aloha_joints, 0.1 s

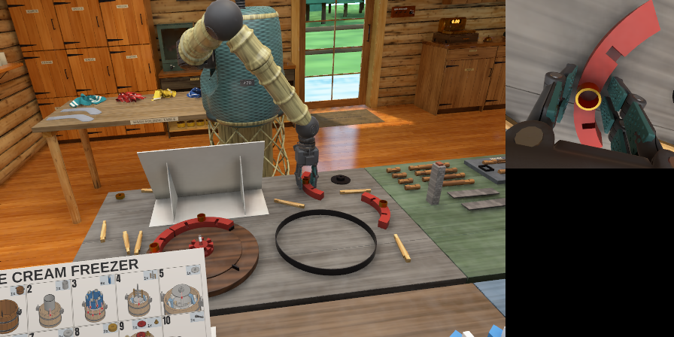R joints 110 -12 44 112 -87 -37 112, 469 192 30, 0 0 -100, -3 100 0, 44. Torso joints 745. Base. Camera 1705 -115 696, -90 7 -43, 10 99 -5
[1.920, -0.212, 0.764, 1.955, -1.511, -0.644, 1.955, 0.39, 0.745, 0.000, 0.000, 0.000]

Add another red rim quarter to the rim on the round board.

[1.902, -0.203, 0.770, 1.949, -1.528, -0.659, 1.959, 0.39, 0.747, 0.000, 0.000, 0.000]
